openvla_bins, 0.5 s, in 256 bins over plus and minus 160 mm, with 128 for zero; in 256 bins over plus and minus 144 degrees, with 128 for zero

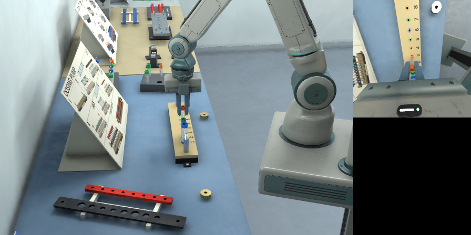R 20 -23 1565, 1 87 49, 100 -5 6, 12. Base. Camera 844, -1 -88 -48

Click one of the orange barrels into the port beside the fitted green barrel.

128 145 137 128 128 128 0 128 128 128
